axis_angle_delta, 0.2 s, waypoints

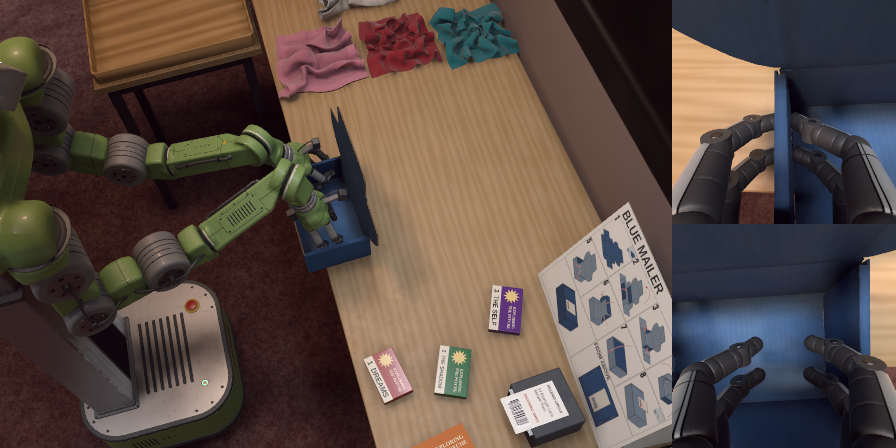R 593 -61 816, 26 0 -96, -1 -100 0, 40, tips 18 -28 147, 18 28 147, -18 28 147, -18 -28 147. L 623 115 795, 59 8 -81, -1 -99 -10, 3, tips 19 10 144, 18 -9 143, -18 -6 142, -18 14 142. Base. Camera 525 -972 2398, 5 50 -86, 97 -24 -9

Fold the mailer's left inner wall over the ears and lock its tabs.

right position: 0.0 0.0 0.0; thumb: 0.0 0.0 0.0; index: 0.0 0.0 0.0; middle: 0.0 0.0 0.0; ring: 0.0 0.0 0.0
left position: 0.1 0.0 0.0; rotation: 0.11 -0.59 0.80 0.2; gripper: 0.0; thumb: -0.1 -2.0 -1.0; index: 0.0 2.6 -1.5; middle: 0.0 2.2 -1.3; ring: 0.0 -1.3 -0.4
base: 2.0 -0.6 -0.1
